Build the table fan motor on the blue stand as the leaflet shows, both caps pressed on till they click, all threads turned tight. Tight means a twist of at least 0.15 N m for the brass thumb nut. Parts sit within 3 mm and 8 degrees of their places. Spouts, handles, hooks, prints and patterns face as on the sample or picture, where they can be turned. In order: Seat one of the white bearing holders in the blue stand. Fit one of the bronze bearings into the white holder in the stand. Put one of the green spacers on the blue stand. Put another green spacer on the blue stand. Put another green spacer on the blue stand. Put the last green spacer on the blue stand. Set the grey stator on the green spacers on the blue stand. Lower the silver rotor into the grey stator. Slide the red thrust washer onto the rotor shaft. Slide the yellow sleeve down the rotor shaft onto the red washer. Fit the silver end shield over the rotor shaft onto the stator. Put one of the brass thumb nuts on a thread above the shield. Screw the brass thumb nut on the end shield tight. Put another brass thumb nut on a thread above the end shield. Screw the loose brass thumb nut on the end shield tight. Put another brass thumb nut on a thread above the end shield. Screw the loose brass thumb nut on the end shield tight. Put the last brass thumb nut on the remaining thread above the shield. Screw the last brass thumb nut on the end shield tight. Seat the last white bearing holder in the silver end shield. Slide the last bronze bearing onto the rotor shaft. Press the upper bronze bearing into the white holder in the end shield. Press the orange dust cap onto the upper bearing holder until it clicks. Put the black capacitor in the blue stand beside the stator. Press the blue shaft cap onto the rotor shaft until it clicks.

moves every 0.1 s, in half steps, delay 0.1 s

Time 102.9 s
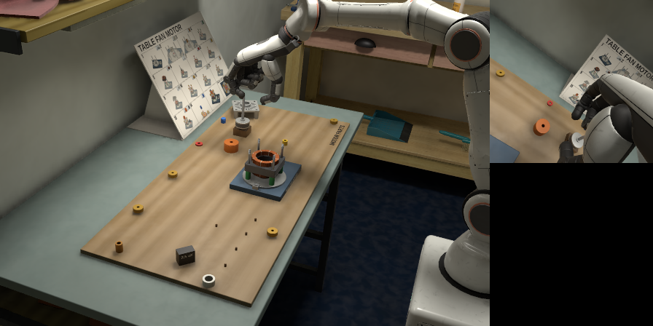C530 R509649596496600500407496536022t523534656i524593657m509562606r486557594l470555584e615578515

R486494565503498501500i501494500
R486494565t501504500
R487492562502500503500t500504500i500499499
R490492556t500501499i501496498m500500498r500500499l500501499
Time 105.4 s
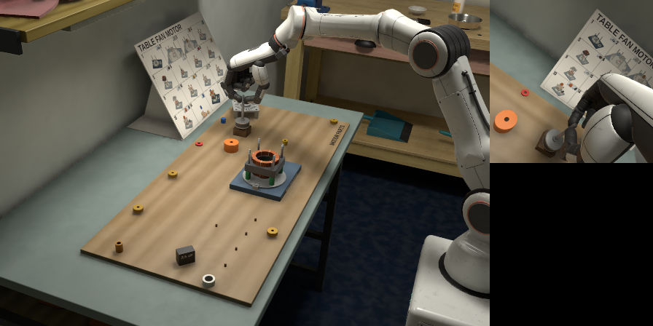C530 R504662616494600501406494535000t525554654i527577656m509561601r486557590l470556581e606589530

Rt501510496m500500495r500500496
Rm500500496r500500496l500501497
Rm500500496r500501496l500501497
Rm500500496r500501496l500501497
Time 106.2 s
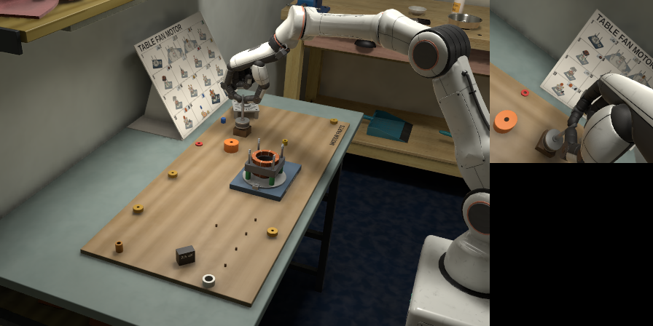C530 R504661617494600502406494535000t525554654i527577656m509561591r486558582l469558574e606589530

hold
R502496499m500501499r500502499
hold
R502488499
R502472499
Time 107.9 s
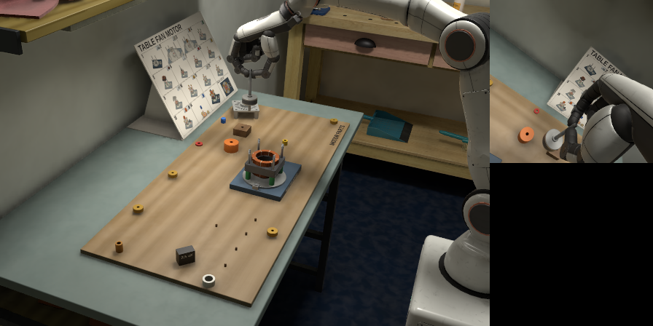C530 R509634595494600502407493535000t525554654i527577656m509564589r486560580l469559573e617577513

R525482395
R524490397
R525500398497498499500
R523510399
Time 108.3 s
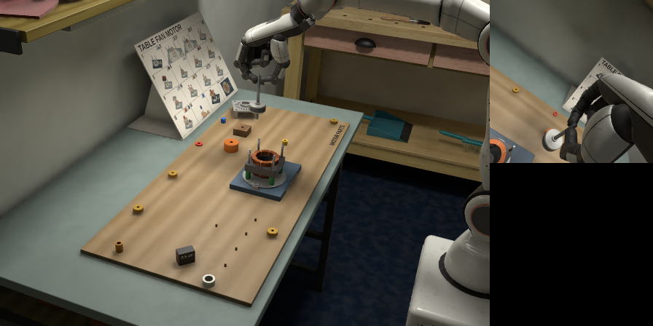C530 R514630573494600502407493535000t525554654i527577656m509564589r486560580l469559573e629571498

R520516413
R515520434
R511520456497500499500
R507520471
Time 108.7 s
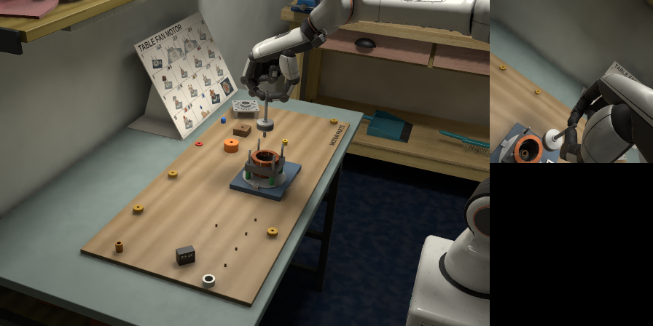C530 R518634553493600502406493535000t525554654i527577656m509564589r486560580l469559573e641570487

R505524479
R506528484
R505524489t503510495r499501499
R504512495
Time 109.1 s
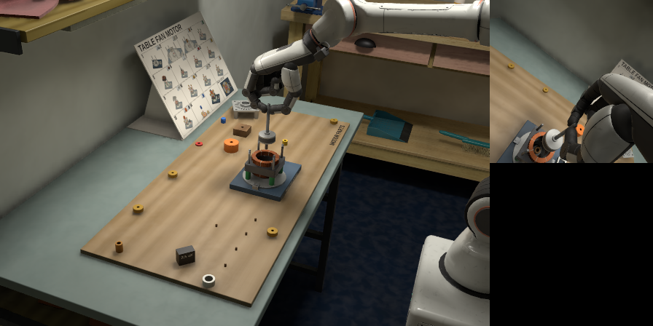C530 R519639549494600501406494535000t525554654i527577656m509564589r486560580l469559573e643570486

R502502499
hold
hold
hold
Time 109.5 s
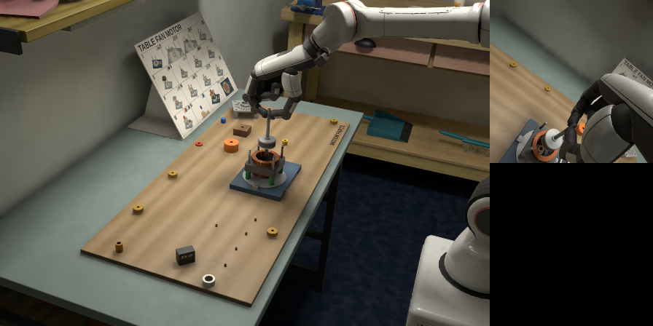C530 R519641548494600501406494535000t526554654i527577656m509564589r485560579l469559573e643570486

hold
R501500502
hold
hold
hold
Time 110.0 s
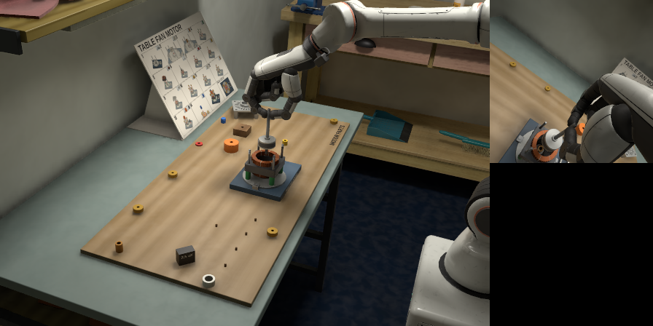C530 R519641549494600501406494535000t526554654i527577656m509564589r485560579l469559573e643570486

R503512501501500502500
R503528501503500501500
R503538501503500501500
R502538499504500502500
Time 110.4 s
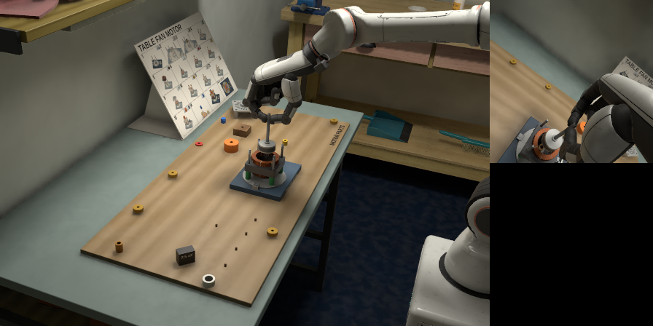C530 R520645549493600502406493535000t526554654i527577656m509564589r485560579l469559573e643570486

R502532499
R503522501
R503516501
R500512500
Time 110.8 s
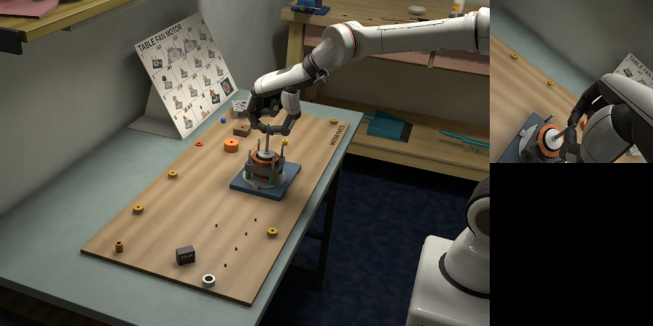C530 R520652549493600503406492534000t526554654i527577656m509564589r485560579l469559573e643570486

R500506500
hold
R503498501
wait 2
R500506500
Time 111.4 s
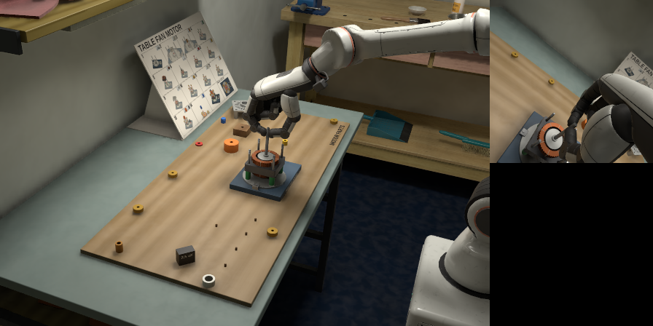C530 R520653549492600503406492534000t526554654i527577656m509564589r485560579l469559573e643570486

R500514500t501508497i501493497
R500514500t500503499i500497499
R503508501t500499500i500501500l500500501
R503504501t500499500l500500501
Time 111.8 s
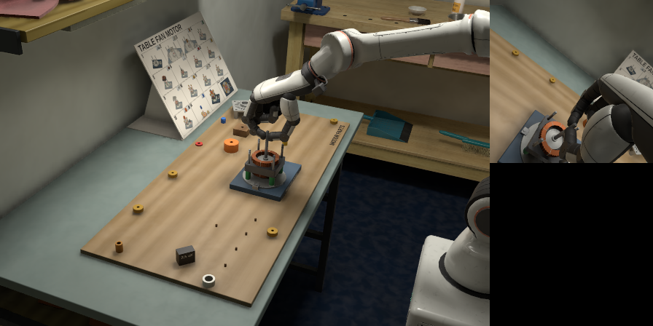C530 R519656549493600503406492534000t525554654i527578657m509564589r485560579l469559573e642570487

Rt500498499i500502499l501500500
Rt501498500i500502500l501500500
Rt500494500i499507500m500499502r500499502l501499501
Rt500494500i499507500m500499508l500499502
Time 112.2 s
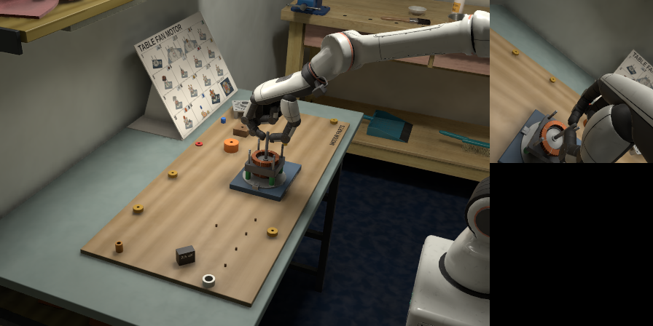C530 R520656549492600503407492535000t526551654i527580656m509564589r485561579l469559573e642570487

Rt499495500m500497511r501497509l501497507
Rt499499500i499502500m500498510r500498506l501498505
Rm500500508
R500494500r500500503l501500502
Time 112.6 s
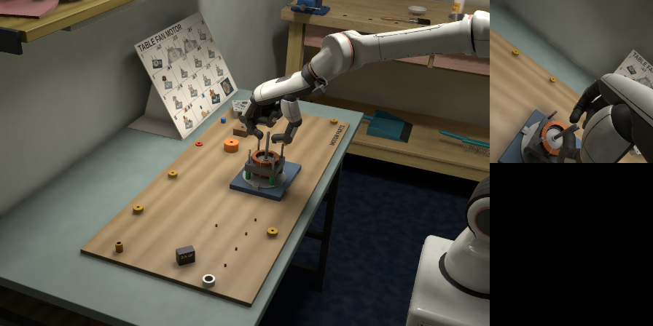C530 R520656549493600503406492534007t525546654i526587656m509561602r486558587l469556579e642570487

R500480500500502500500l501500502
R500466500t500497500i499503500m500500502r500500503l501500502
R499462503500502500500t500496500i499505500r500500503l500500502
R496468505500506500500i499504500r500500503l500500502
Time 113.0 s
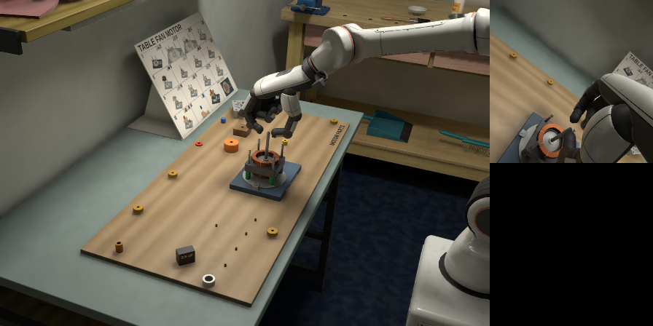C530 R519651549492600504407492535009t524545654i525588656m509562605r486558590l470556581e643570486

R489474512500512500500r500500503l500500503
R482482520500518500500
R473490528497526499500r500500502
R466498535497534499500
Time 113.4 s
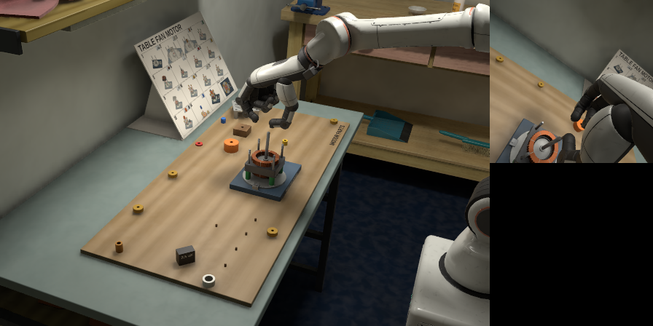C530 R516647552493600504411492545013t524542654i524591656m509562605r486557593l469556584e641570487

R464506539498536501500l501499500
R463510538499536503500
R463514538499538503500
R463518538500538500500
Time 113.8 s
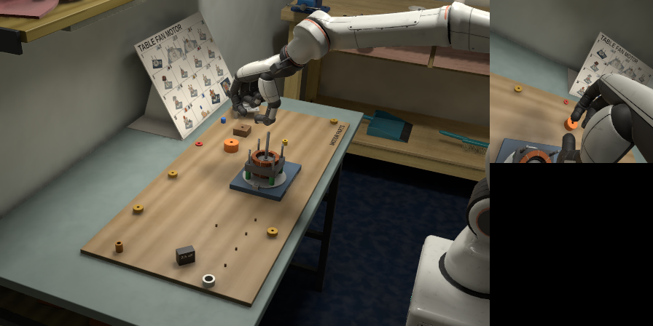C530 R508648561493600503427493568013t524542654i524591656m509562605r486557594l470555584e632571492

R464520539500536500500
R462520540500536500500
R463522538498538501500
R463524538498538501500
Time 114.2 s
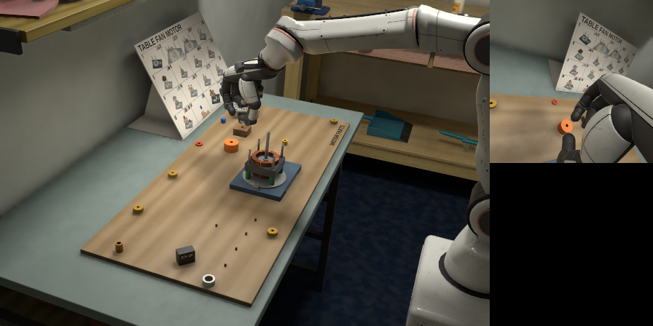C530 R500653569494600502448495586013t524542654i524591656m509562605r486557594l470555584e619573498

R464526539500538500500
R464526539500536500500
R463526538501536502500
R464528539498536501500
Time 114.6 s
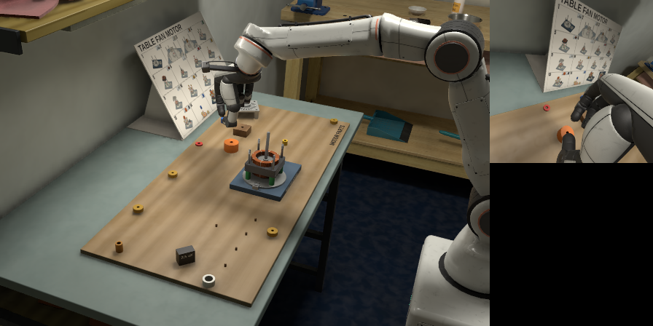C530 R491658578495600502475497597013t524542654i524591656m509562605r486557594l470555584e604580504

R464528539498538501500
R464530539498538501500
R464528537500536500500
R466528538500534500500
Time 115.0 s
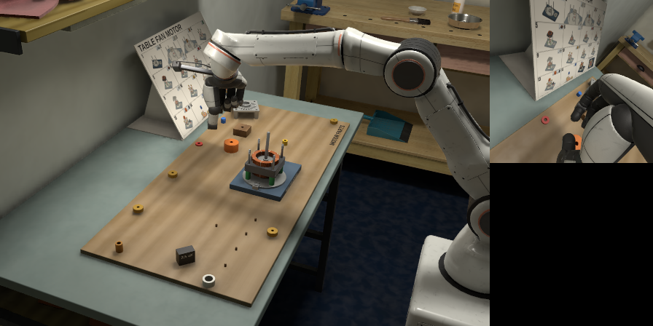C530 R483665586494600502503499600013t524542654i524591656m509562605r486557594l470555584e588591511

R468526534498532501500
R471524532498528501500
R476518526500522500500
R485514517500516500500
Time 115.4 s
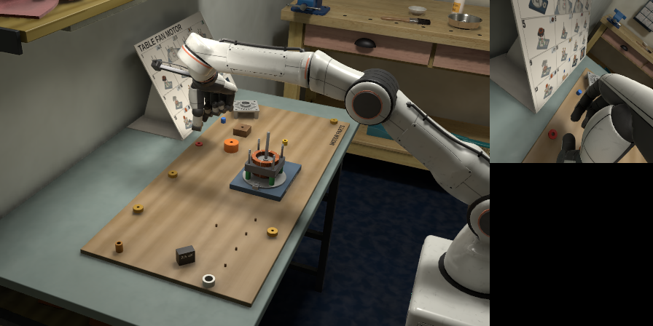C530 R476670594495600502527500596013t524542654i524591656m509562605r486557594l470555584e572611517

R494508509500510500500
hold
hold
hold
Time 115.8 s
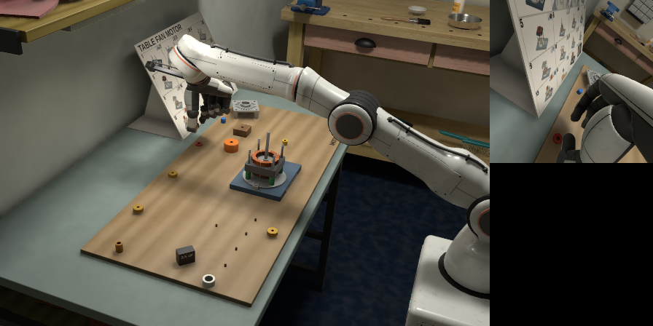C530 R474672595495600502533500595013t524542654i524591656m509562605r486557594l470555584e566625520

hold
R500514500
R500532500
R502550499
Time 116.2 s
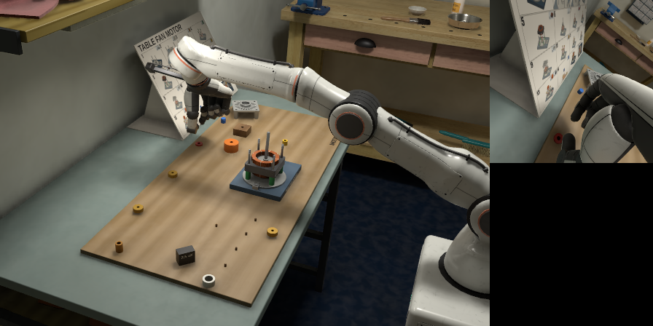C530 R474674595495600502532500595013t524542654i524591656m509562605r486557594l470555584e566625520

R502554499
R502548499
R502532499
R503512501
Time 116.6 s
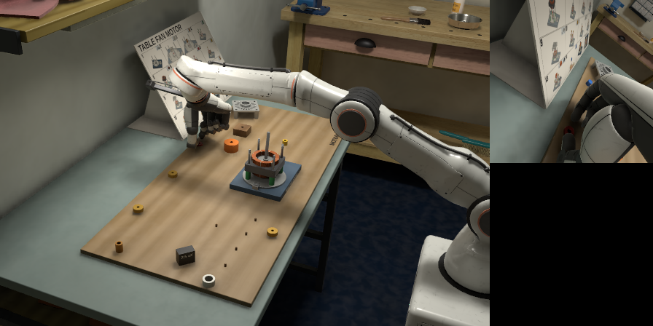C530 R474686595495600502532500595013t524542654i524591656m509562605r486557594l470555584e566623520

hold
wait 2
Rt500502500i500497500
Rt500505500i501495500
hold
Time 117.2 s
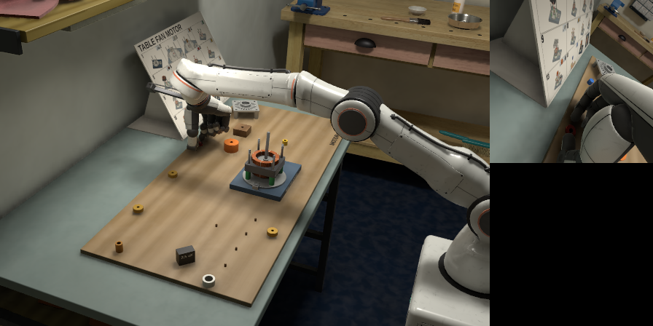C530 R474686595495600502532500595013t524543654i524591656m509562605r486557594l470555584e567622520

Ri501495500
Ri500495500
Rt500502500i500495500
Rt500502501i500495500
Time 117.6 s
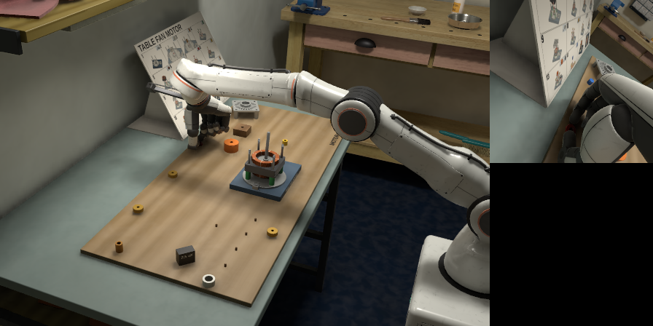C530 R474686595495600502532500595005t525547654i526585657m509562605r486557594l470555584e567622520

Rt500499500i500499499
R502500499t500502498i500498498m500500498r500500498l500501499
Rt501504497i501496497m500499495r500500496l501500496
R502500499r500500496l501501496
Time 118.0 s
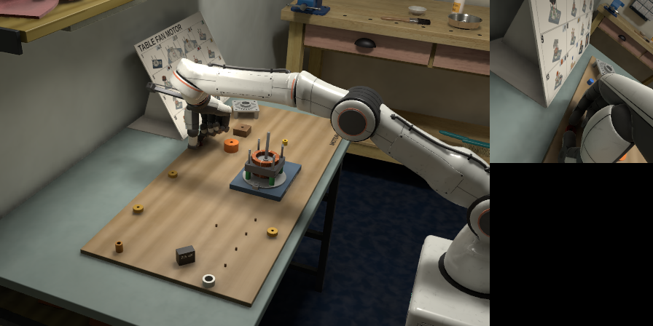C530 R474686595495600502532500595004t524547654i526582656m509562605r486557594l470555584e567622520

Rt501504499i501496499m500500495r500500496l501501496
R502500499t500503500i500497500m500500495r500500496l501501496
Rt500502500i500498500r500500496l500501497
R503502501m500501497r500501496l500501497
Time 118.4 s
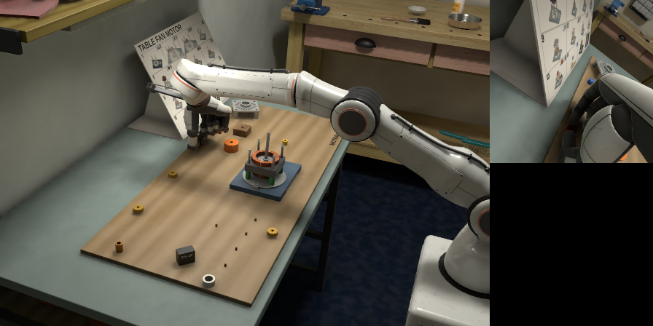C530 R474687595495600502532500595004t525547654i526582656m509561598r486557588l470557579e567622520

Rt500503499i500497499m500501498
Rm500501497r499501498
Rt501504498i501496498m500501497r499501497l500501498
Rm500501496
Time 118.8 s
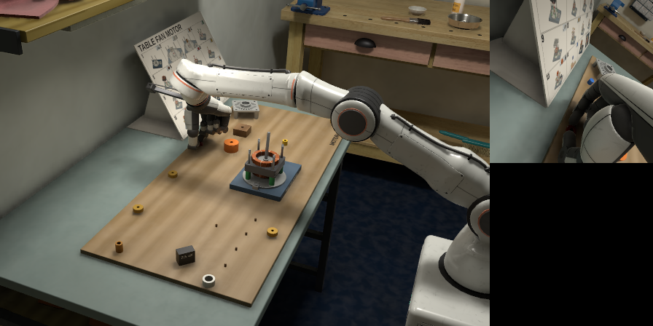C530 R474687595495600502532500595004t524547655i526582657m509562595r486558585l470558576e567622520

Rt501505498i501495498r500501497l500501497
Rt500505498m500501497r500502497
R502496499
R503486498500498500500
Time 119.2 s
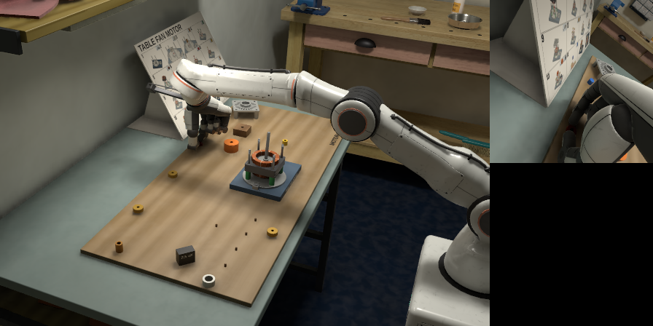C530 R474687595495600502532500595005t525547655i526582656m509564590r486560581l469559573e567622520

R507476495500496500500i501496498r500501499
R512470489500492500500t500503499i500498499m500500501r500501500
R518470483500488500500t500502499m500499503r500500502l501499502
R526464475501480502500m500499504r500499503l501499503
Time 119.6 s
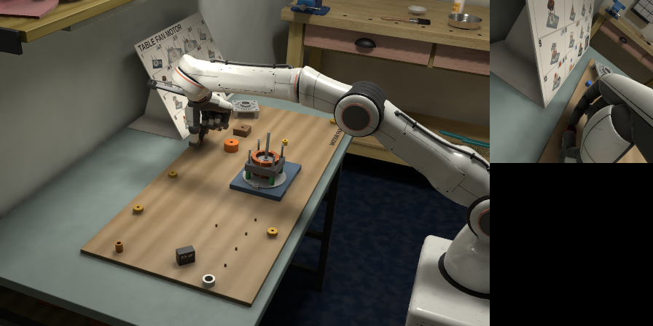C530 R475683594495600501529500596005t524547655i526582657m509564590r486561580l469559573e569618519

R535456466501472502500t500503499
R541452457500466500500i500497498
R544454455500464500500t501504498i501496498m500500499r499500499l500500499
R546458454498464501500t501505498m500501497r499501498l500501498
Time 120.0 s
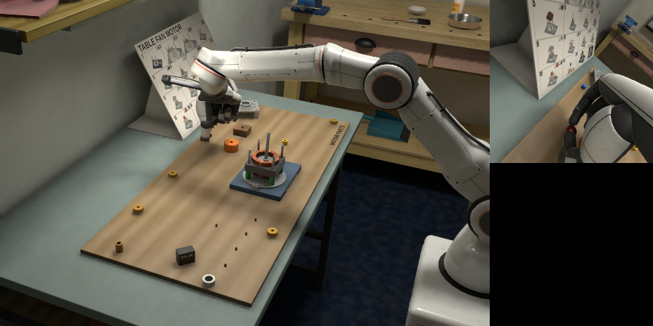C530 R482675587494600501510499600004t524547655i526582657m509563593r486560583l469558575e582598513

R548458453497464499500i501495498r500501497
R546460454499464498500m500501497l500501498
R544460455500462500500t500506498i501494498r500501498
R544462455498462501500
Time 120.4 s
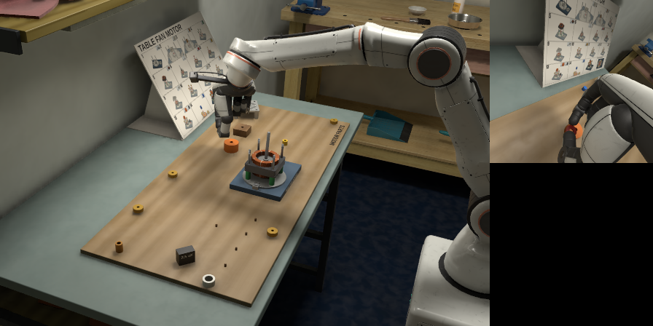C530 R491666577494600500482499598005t525547655i526582657m510564590r486560581l469559573e599582506

R545462457497464499500
R545462457499464498500
R544462455500464500500
R545462452498464501500
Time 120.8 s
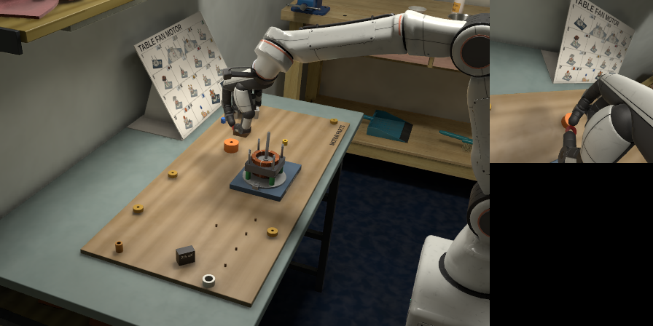C530 R502657566495600499452499588005t524547655i526582657m510564589r486561580l469559572e620573497

R546462454497462499500
R545464457497462499500
R544464455497464499500
R541466457497466499500
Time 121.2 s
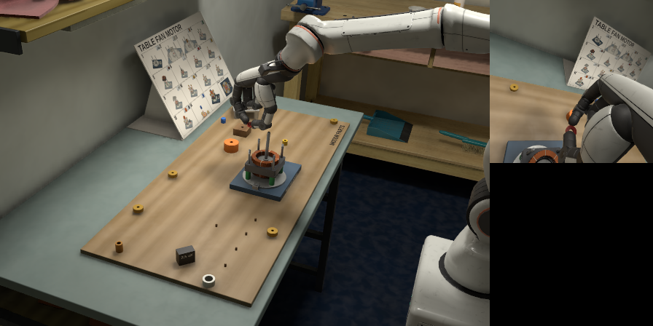C530 R510650557495600498432498573005t524547655i526582657m510564589r486561580l469559572e631571493

R536470463499468498500
R528476471499476498500
R518484480497484499500
R510492490
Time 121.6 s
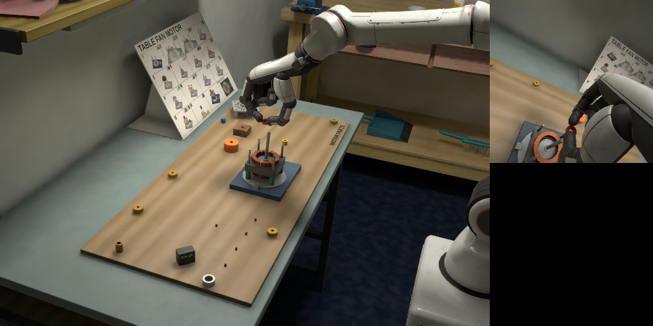C530 R518644549495600498417498556005t524547655i526582657m510564589r486561580l469559572e641570487

R503498498497498499500
Rt501505498i500496497
Rt501503499i500497498m500499502r500499502l501499502
R502500499m500499504r500499503l501499503
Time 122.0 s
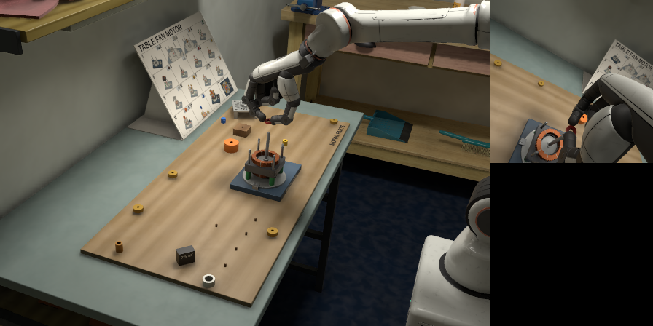C530 R519643548496600496415498553005t524547655i526582657m510564589r486561580l469559572e642570487

R503512501497500502500m500499505r500499504l501499504
R503526501493500505500r500499503l501499503
R504530502493500505500
R504528502496500505500t500504499m499500501
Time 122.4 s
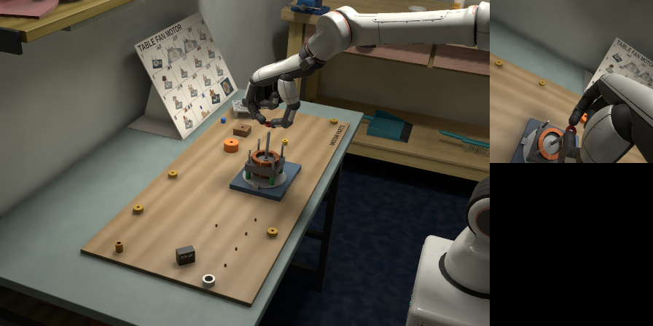C530 R519647548494600493415499553004t525547655i526582657m510563594r486559584l469558577e642570487

R503522501498500504500t500503499
R502514499t500504498
R503510501i501496498r500500499l501500499
Rm500500498r500501498l500501498
